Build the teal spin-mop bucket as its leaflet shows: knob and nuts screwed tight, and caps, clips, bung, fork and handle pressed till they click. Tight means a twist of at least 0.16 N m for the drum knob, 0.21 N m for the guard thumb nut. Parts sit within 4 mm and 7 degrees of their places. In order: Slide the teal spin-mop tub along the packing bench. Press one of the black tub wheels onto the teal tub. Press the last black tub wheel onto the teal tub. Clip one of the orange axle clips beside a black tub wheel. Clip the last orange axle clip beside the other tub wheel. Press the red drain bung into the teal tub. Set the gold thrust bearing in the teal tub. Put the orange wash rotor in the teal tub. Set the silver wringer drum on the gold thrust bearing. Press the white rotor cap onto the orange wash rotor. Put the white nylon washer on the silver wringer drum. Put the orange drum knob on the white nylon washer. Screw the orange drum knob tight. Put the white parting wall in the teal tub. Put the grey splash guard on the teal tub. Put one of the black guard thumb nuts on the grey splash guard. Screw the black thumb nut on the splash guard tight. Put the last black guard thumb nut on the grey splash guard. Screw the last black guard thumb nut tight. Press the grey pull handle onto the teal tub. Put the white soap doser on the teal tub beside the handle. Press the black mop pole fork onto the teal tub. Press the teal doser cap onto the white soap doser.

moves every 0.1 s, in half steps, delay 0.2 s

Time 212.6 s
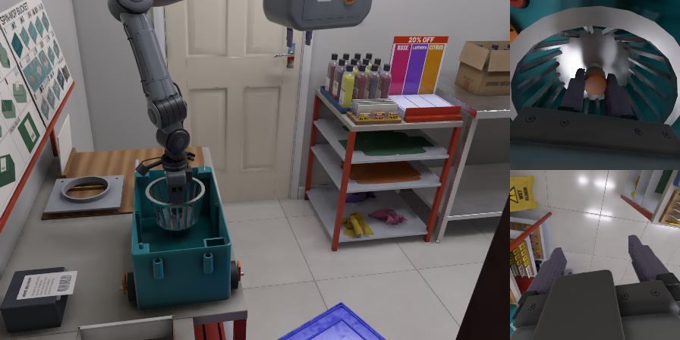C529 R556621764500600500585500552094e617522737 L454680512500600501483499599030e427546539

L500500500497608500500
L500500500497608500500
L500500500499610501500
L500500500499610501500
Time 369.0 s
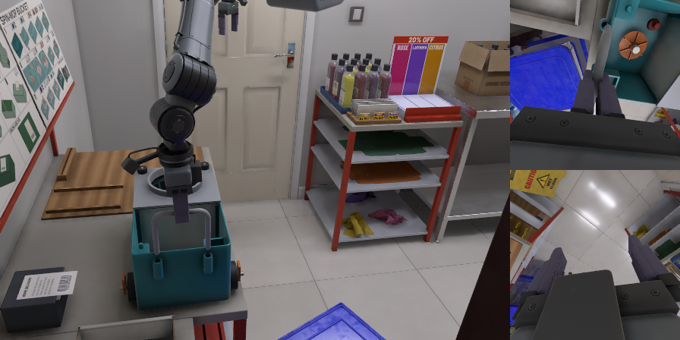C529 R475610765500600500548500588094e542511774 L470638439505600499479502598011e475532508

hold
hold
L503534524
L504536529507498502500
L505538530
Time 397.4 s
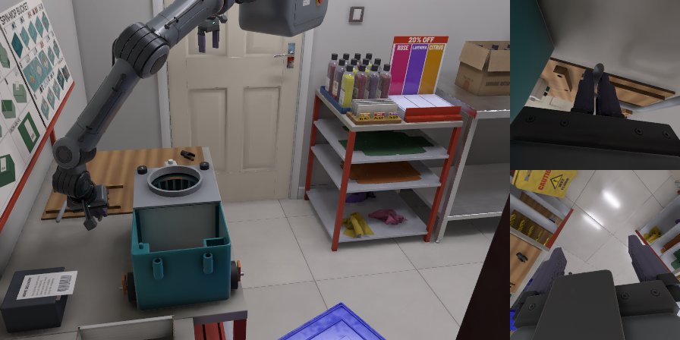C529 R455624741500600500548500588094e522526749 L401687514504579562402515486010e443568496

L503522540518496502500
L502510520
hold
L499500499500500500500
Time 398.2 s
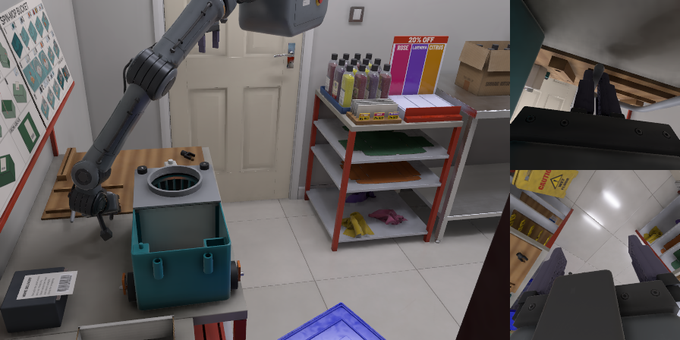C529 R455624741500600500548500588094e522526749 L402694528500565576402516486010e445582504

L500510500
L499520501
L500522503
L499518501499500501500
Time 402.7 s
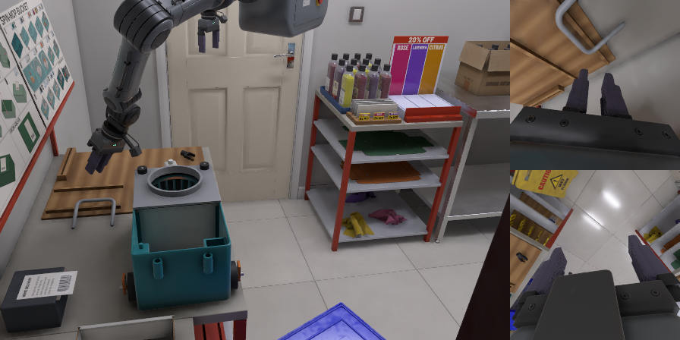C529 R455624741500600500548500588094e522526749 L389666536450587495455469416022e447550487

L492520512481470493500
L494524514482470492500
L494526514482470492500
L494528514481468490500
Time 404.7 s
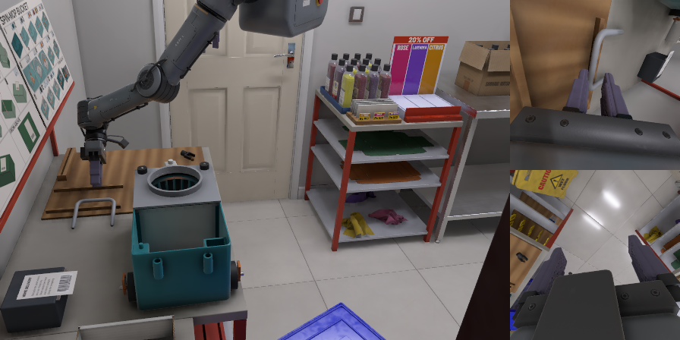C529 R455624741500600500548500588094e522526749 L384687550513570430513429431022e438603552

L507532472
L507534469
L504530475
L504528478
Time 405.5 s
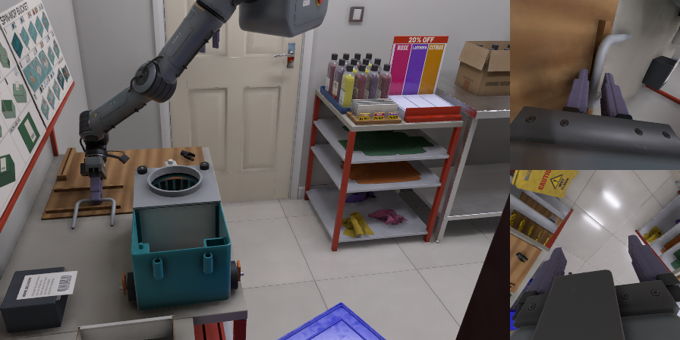C529 R455624741500600500548500588094e522526749 L386697541514570430513429431022e436601550

hold
hold
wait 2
L501480501
L501458501
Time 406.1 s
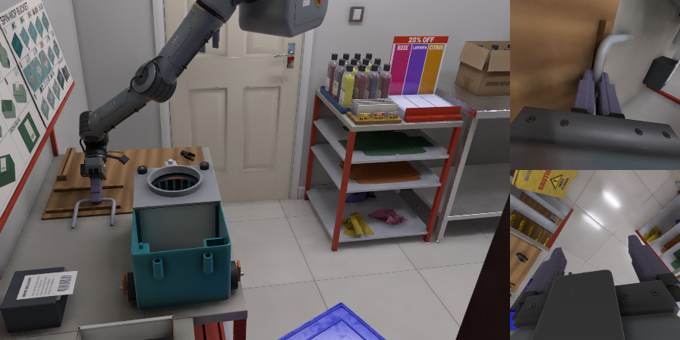C529 R455624741500600500548500588094e522526749 L386697541513571431513429430010e436601550

L499454499e512506481
L497460497e509504492
L499476499e506504497
hold
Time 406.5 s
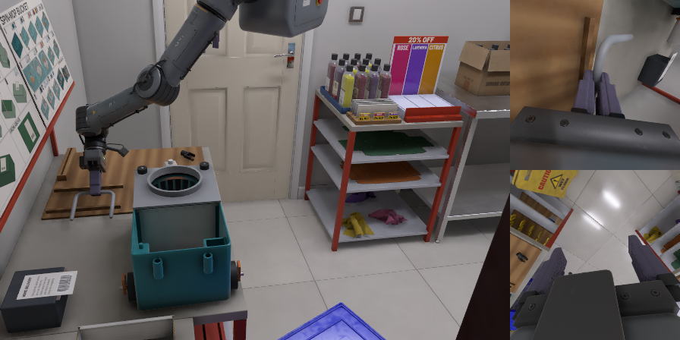C529 R455624741500600500548500588094e522526749 L386689541513571431513430430010e439602546

hold
hold
R500498500 L499498501
R500490500e500488500 L500490500e500490500
R500474500e499472499 L500474500e500472500
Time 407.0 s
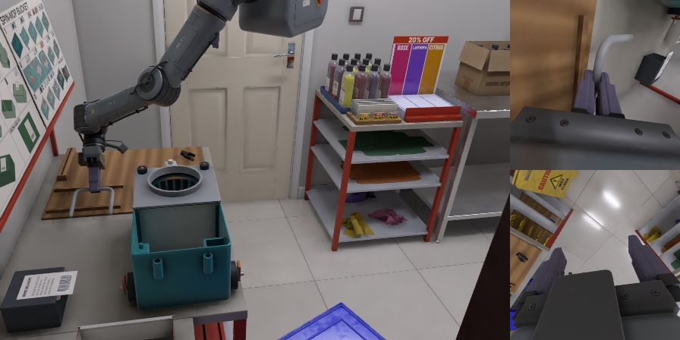C529 R455624741500600500548500588094e522526749 L386687541513571431513429430010e440603546

R499458501e500460500 L500458500e501460499
R499452501e500456500 L499452501e504458499
R500452500e500456500 L500452500e503460500
R500460500e500458500 L500458500e500460500
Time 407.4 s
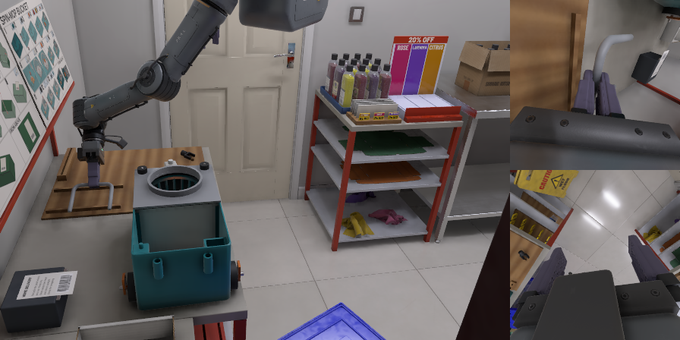C529 R455618741500600500548500588094e522520749 L386681541513571431513429430010e440598546

R500472500e497466500 L500472500e494458503
Le494476503
L500498500
hold
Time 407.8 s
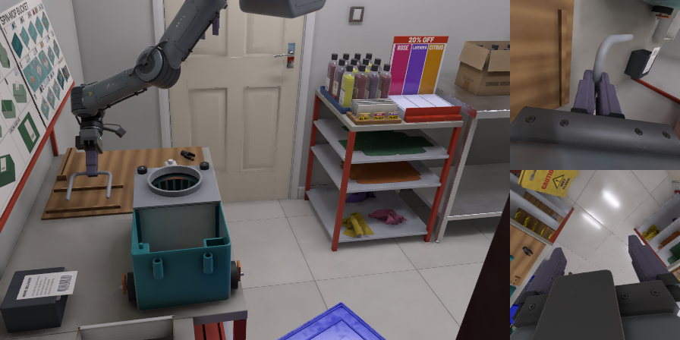C529 R455609741500600500548500588094e522511749 L386673541513571430513429430010e440589546

hold
hold
B499499498
B495494488
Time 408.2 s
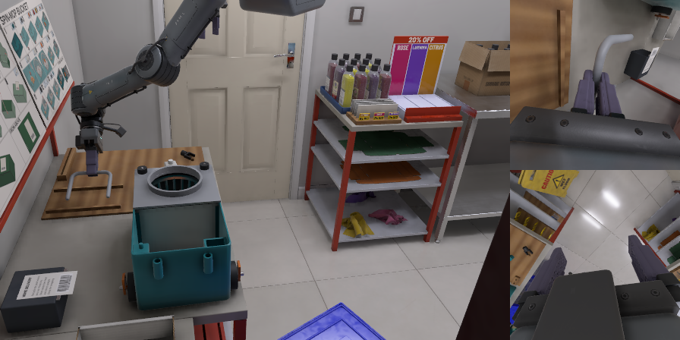C529 R455609741500600500548500588094e522511749 L386673541513571431513429430010e440588546

B487486472
B479479455
B474474444
B472473441
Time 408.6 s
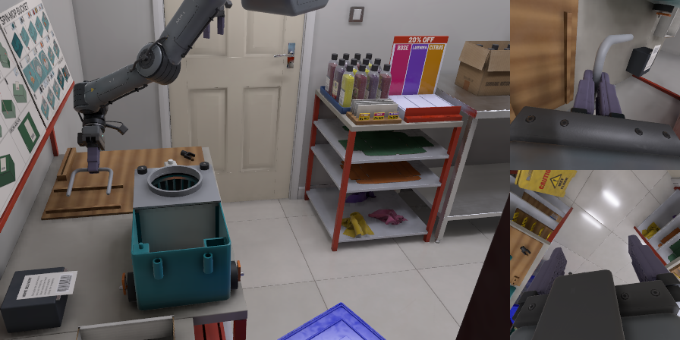C529 R464609745500600500551500586094e531511750 L386672547510571430510429430010e441588551

B474474445
B479479455
B487487471
B495496489
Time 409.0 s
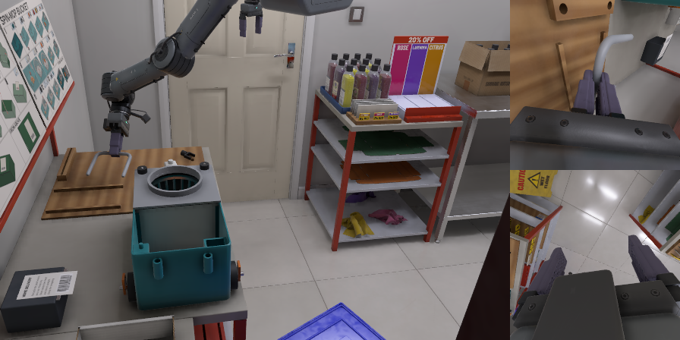C529 R505609758500600500566500575094e572511751 L395673577498571429497429429010e448588571

R495500497
hold
hold
hold
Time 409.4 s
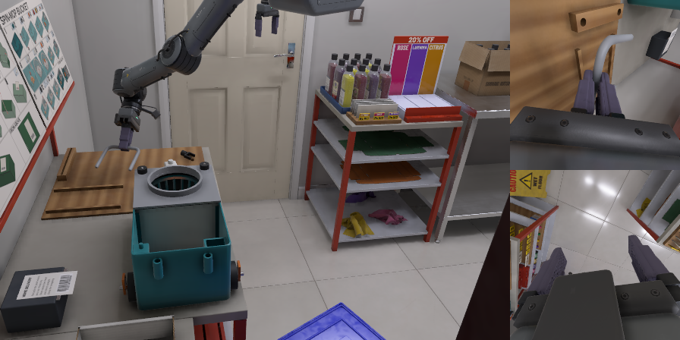C529 R517609760500600500569500572094e584511750 L397672585494571429494429430010e451588576

hold
hold
Le506504495
Le515510487
Le518512481
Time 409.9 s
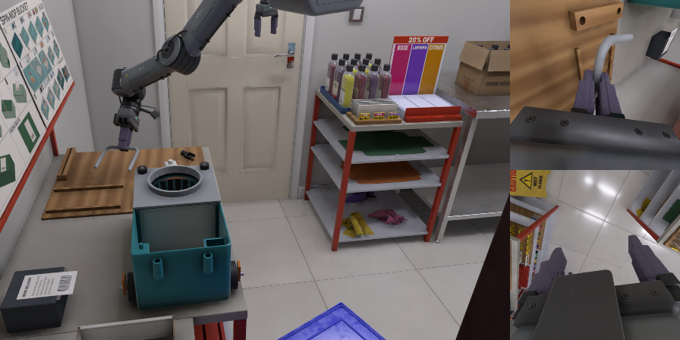C529 R517609760500600500569500572094e584511750 L397672585495571429494429430010e451588576

Le520512480
Le517510483
Le515508484
hold
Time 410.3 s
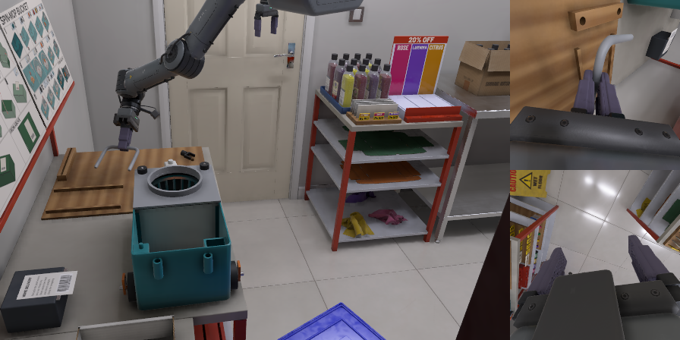C529 R517609760500600500569500572094e584511750 L397672585495571429494429430010e454591572

Le509504489
hold
hold
hold
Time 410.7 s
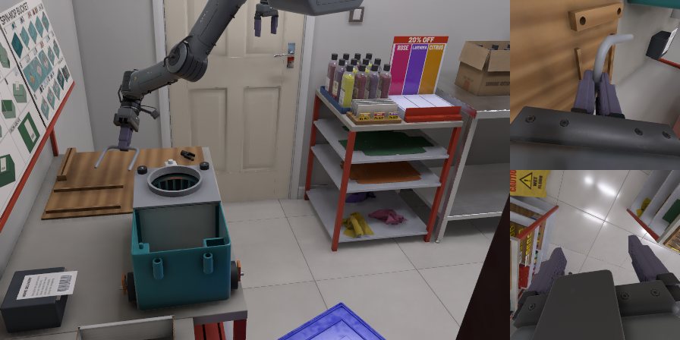C529 R517609760500600500569500572094e584511750 L397672585495571430494429429010e457592570

L505492485500508503500
L510484467501518507500
L517480450501526510500
L517476447501532513500
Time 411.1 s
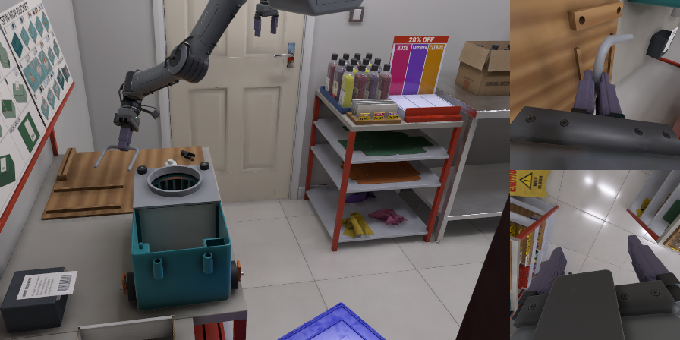C529 R517609760500600500569500572094e584511750 L398672584492571430493429430010e458592566

L520472444501534513500
L522472443499534511500
L522472443500534508500
L522470443500534508500
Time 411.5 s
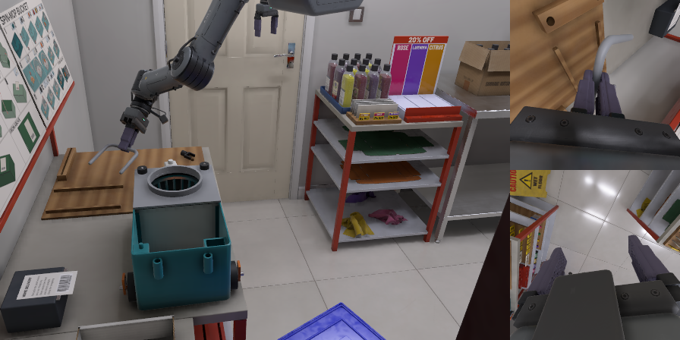C529 R517609760500600500569500572094e584511750 L402666572470570435483429432010e464588543

L525468440497534505500
L525470440494534500500
L523474447493532498500
L522476453494530500500
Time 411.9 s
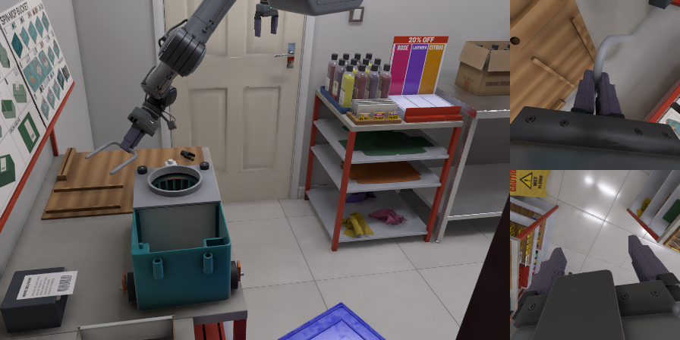C529 R517609760500600500569500572094e584511750 L407660559449567445470427439010e459570522

L519478459494524500500
L513484464495516497500
L514492474496514496500
L514492477496514498500
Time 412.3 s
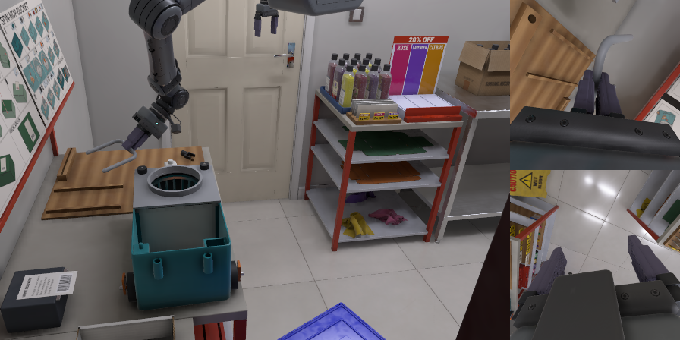C529 R517609760500600500569500572094e584511750 L412654549438565455457424451010e445547518

L511488474496514498500
L516486467493516495500
L519486459492518494500
L521484454492522491500
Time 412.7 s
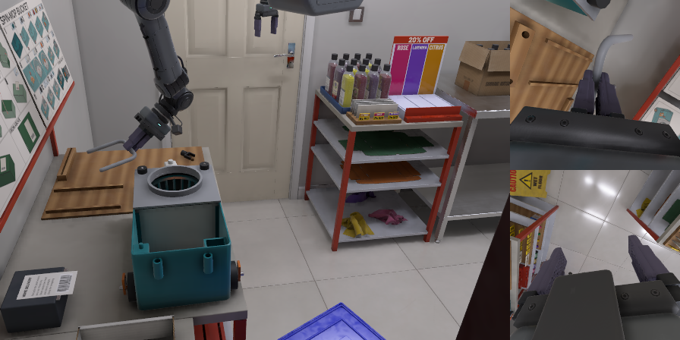C529 R517609760500600500569500572094e584511750 L414652543435565460450424458010e440538520

L526480448491526490500
L529478442487528488500
L532478439485530486500
L532480439487528482500
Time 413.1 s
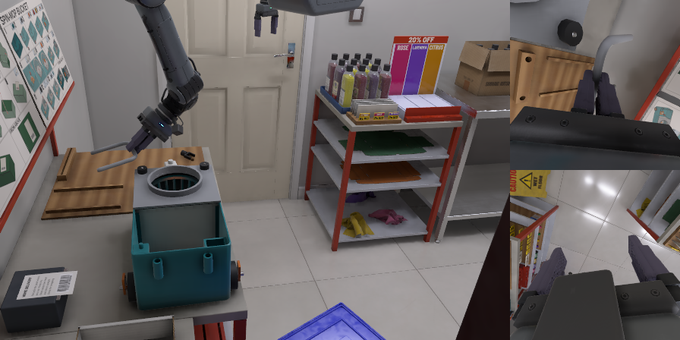C529 R517609760500600500569500572094e584511750 L419648533434567467439426472010e441533517

L532480439485526481500
L533482441486526478500
L534482442484524476500
L532482442484522476500e504444499
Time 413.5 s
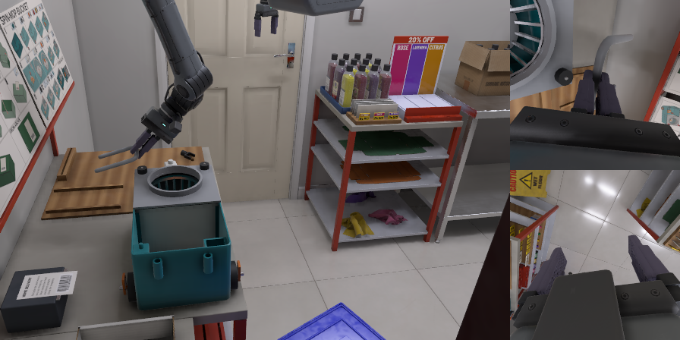C529 R517609760500600500569500572094e584511750 L426643520436572473426433495010e443523514

L533482444486522475500e503446503
L533482444486522475500e501452504
L531482445487522474500
L529482445487520474500
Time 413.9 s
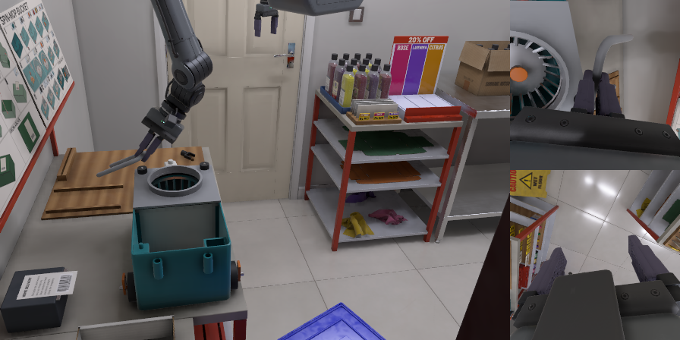C529 R517609760500600500569500572094e584511750 L433639507445580476416448517010e444511513

L530484449489518475500
L527484455488518478500
L523486460490516480500
L520488463491512481500
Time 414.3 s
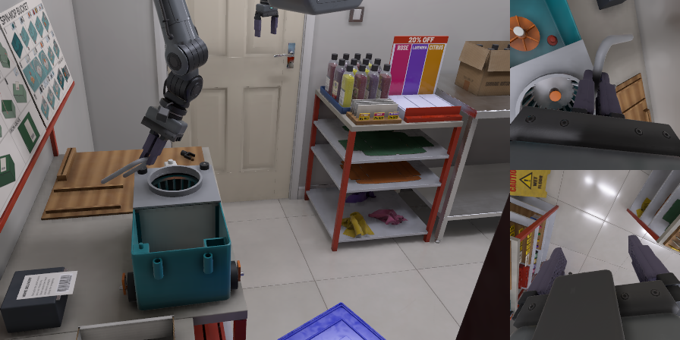C529 R517609760500600500569500572094e584511750 L440635495458587475412467535010e445502515

L520488463491512484500
L520488466491514484500
L520490466492514483500
L519490467492512483500
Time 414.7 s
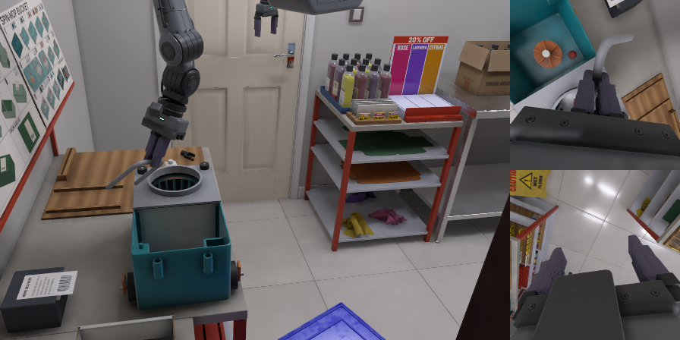C529 R517609760500600500569500572094e584511750 L445632486467591473413483547010e445497516

L519490467492512483500
L519492467492512483500
L520492466492514483500
L519494467492514483500
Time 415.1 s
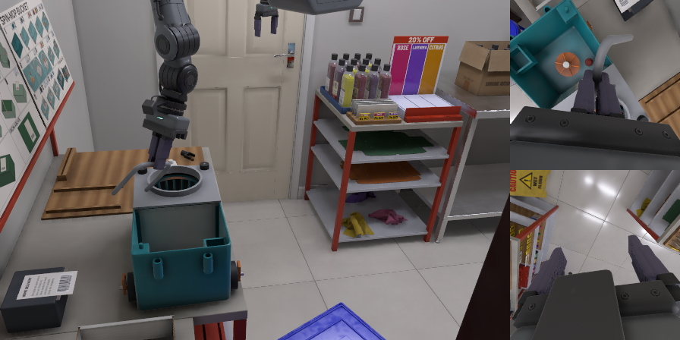C529 R517609760500600500569500572094e584511750 L449630478477593470417498556010e444495518

L520496466491514481500
L522498462491516478500
L527500455491520478500
L528502448490524477500
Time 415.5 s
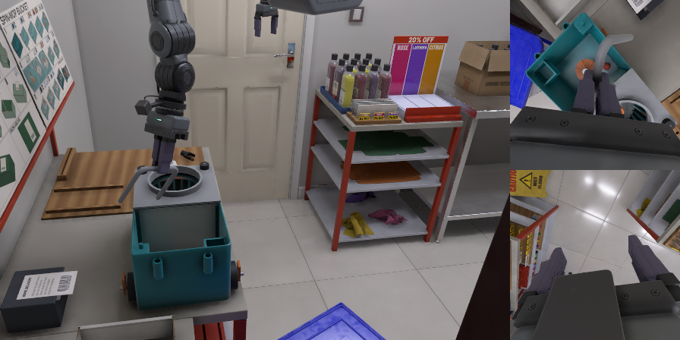C529 R517609760500600500569500572094e584511750 L454629471486593466424512564010e443495518

L528504448491524475500
L530504449491524475500
L528504448491524475500
L527504452491524475500
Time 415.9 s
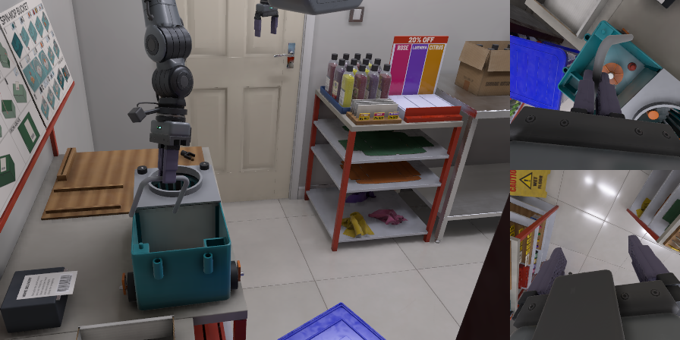C529 R517609760500600500569500572094e584511750 L460629460497592461440529575010e442499518

L524502455491522478500
L522504459492520483500
L520506463494518484500
L518506466494518484500
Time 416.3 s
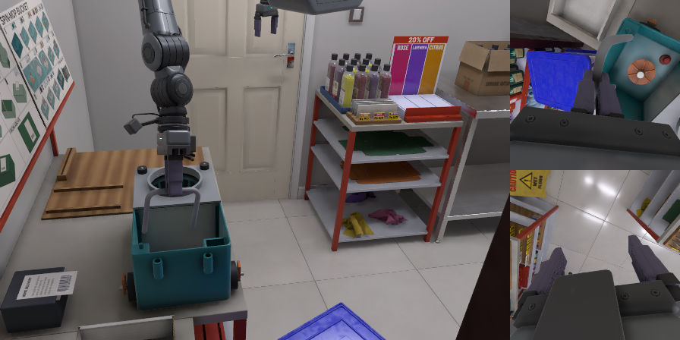C529 R517609760500600500569500572094e584511750 L465630449506589455461544581010e441505517

L516504470496516487500
L511504477498512491500
L506502486499506496500
hold
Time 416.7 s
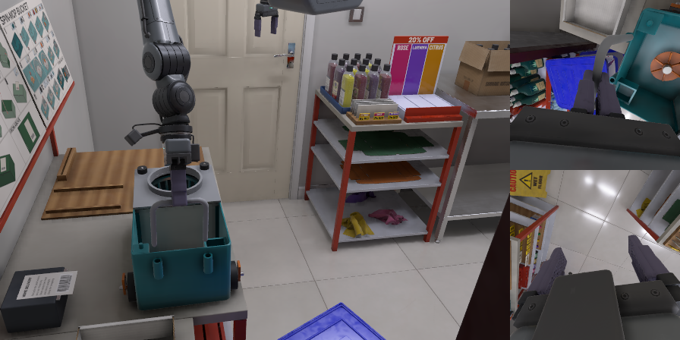C529 R517609760500600500569500572094e584511750 L469632441510586450478550584010e442510516

hold
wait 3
L497500500
hold
hold
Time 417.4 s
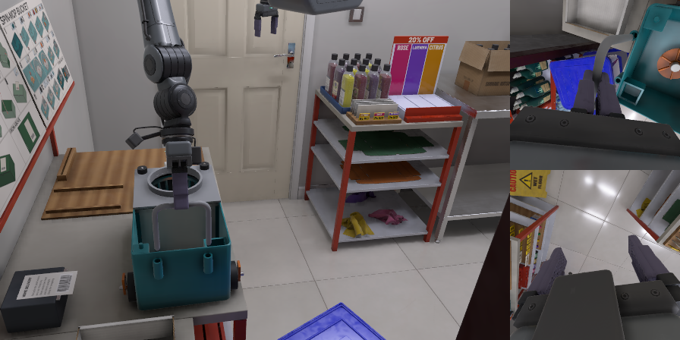C529 R517609760500600500569500572094e584511750 L470632439510586450481551584010e442512515

L500502500
L499510501497502497500
L499520501495502497500
L499524501
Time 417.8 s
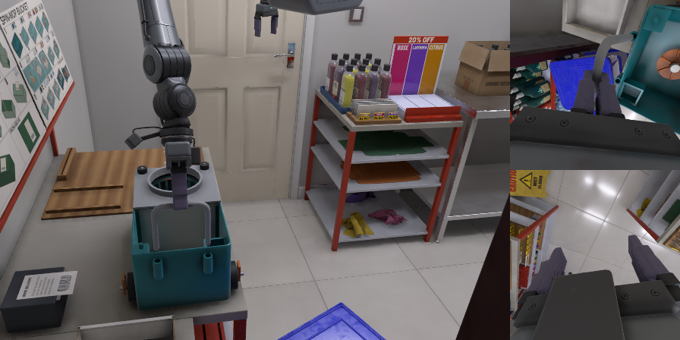C529 R517609760500600500569500572094e584511750 L470632439510586449482552584010e442512515

L500522500
L500520500
L500520500
hold
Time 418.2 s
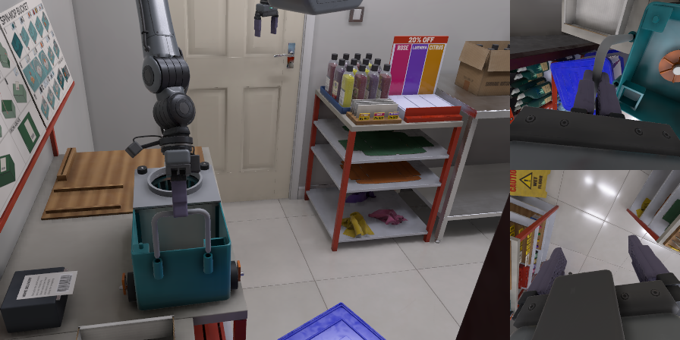C529 R517609760500600500569500572094e584511750 L470637439511585448483553583010e443515514

L500504500
hold
hold
hold
L500504500
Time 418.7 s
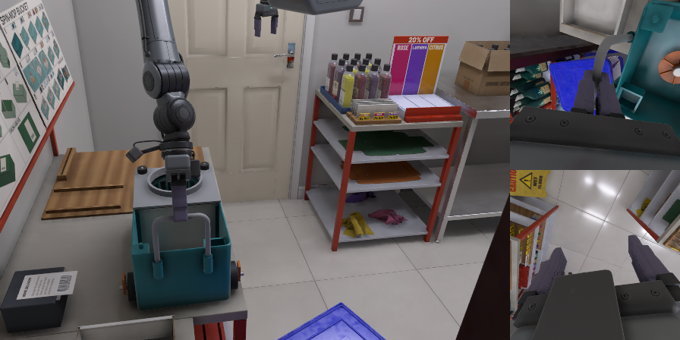C529 R517609760500600500569500572094e584511750 L470639439511584448483553583010e443518514

L500508500
L500510500
L500510500
L500510500
L500510500
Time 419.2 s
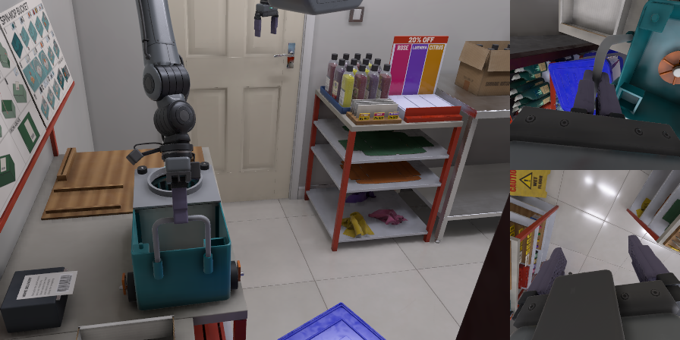C529 R517609760500600500569500572094e584511750 L470641439511585448483553583010e443519514

L500510500
L500510500
L500510500
L500510500
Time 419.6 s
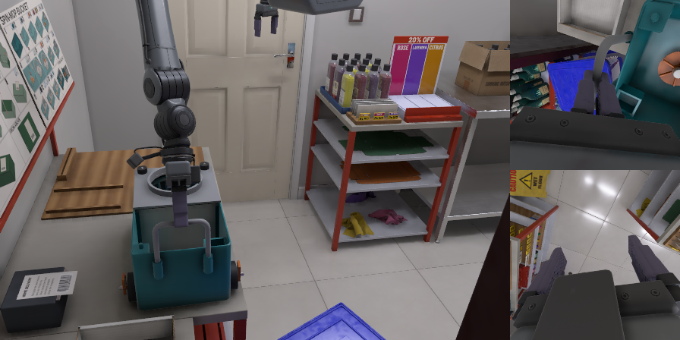C529 R517609760500600500569500572094e584511750 L470643439511585448483553583010e444521513

L500510500
L500512500
L500512500
L499510501
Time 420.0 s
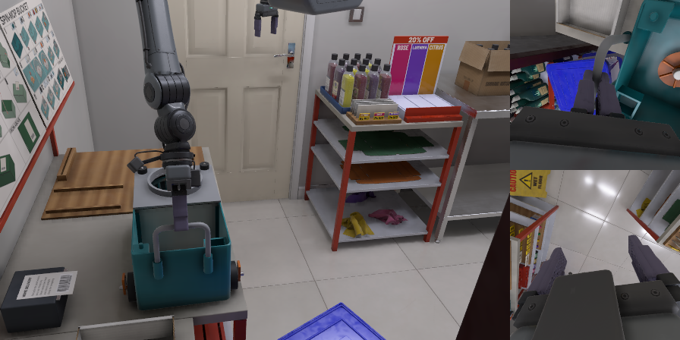C529 R517609760500600500569500572094e584511750 L470646439511585448483553583010e444523513

L500508500
L500510500
L501514501
L501518504500500500500
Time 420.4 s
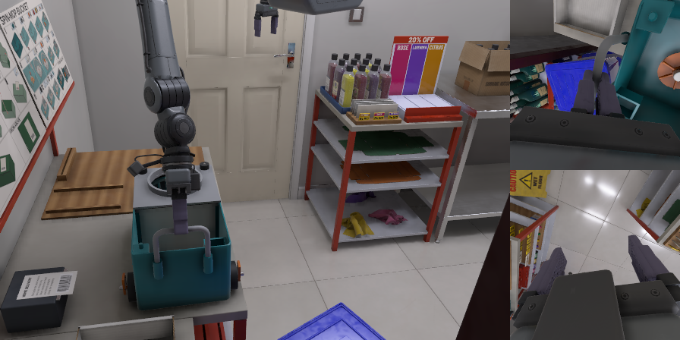C529 R517609760500600500569500572094e584511750 L469648439511584448483554583010e445525513

L500524506
L500526506
L500532506
L500534506
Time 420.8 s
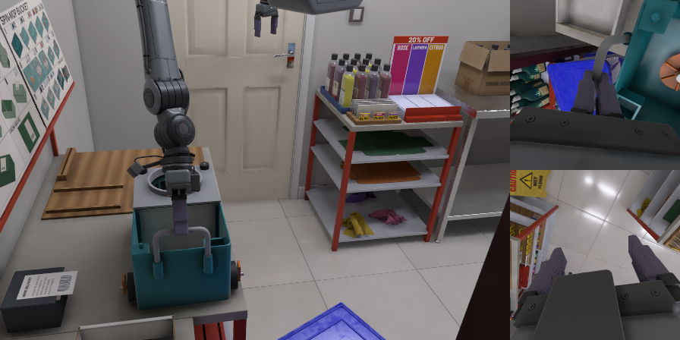C529 R517609760500600500569500572094e584511750 L470648439511583446483555582010e445525513

hold
hold
hold
L500520508
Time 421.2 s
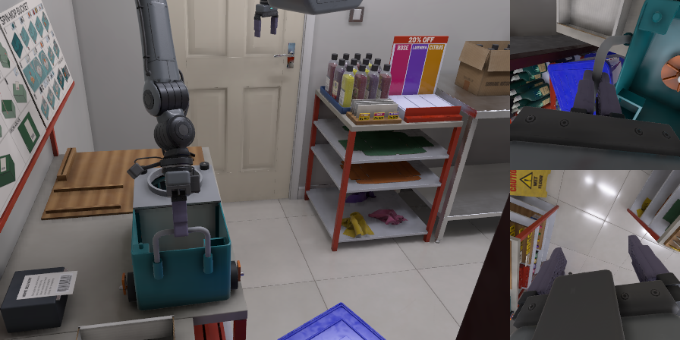C529 R517610760500600500569500572094e584511750 L470648438511583445483556581010e445526513

L500512508504500502510
L500510506
hold
hold
hold
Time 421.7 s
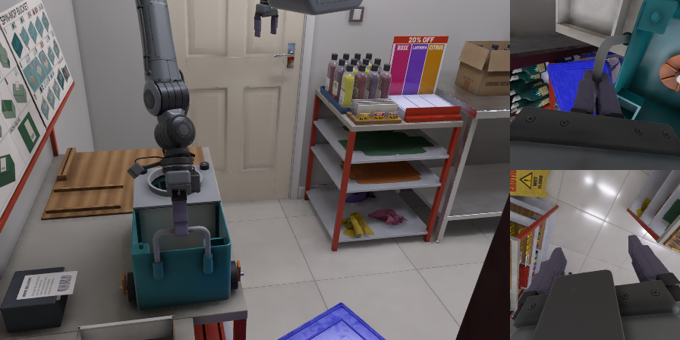C529 R517609760500600500569500572094e584511750 L470648439511583446483555582010e445526513

hold
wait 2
L501500499
hold
hold
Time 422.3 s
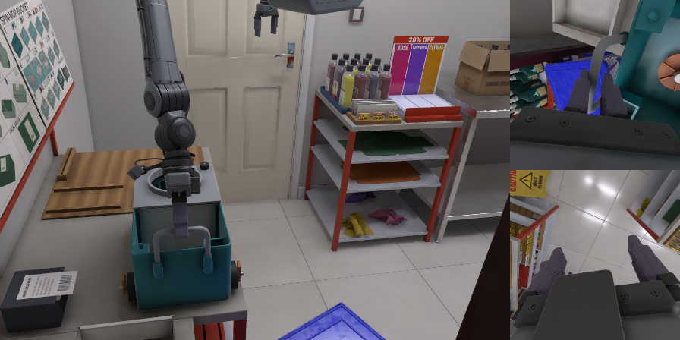C529 R517609760500600500569500572094e584511750 L470650439511584447483554582020e445527513

hold
L498480510
L495464521499500499538
L486464539500500500500
L485474561504500502500
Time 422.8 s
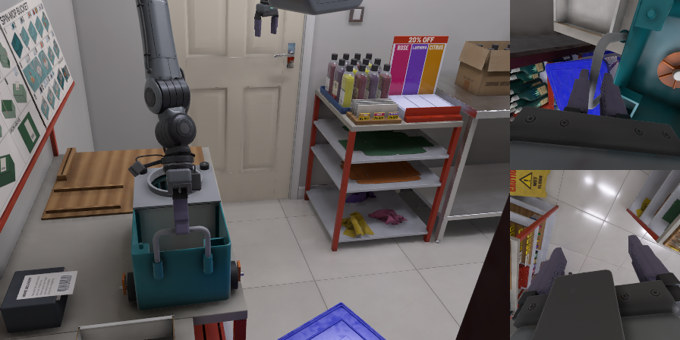C529 R517609760500600500569500572094e584511750 L470646440511584447483554582020e444525513

L481490584508498500500
L477506601511498501500
L475512611514498504500
L474512609514496504500
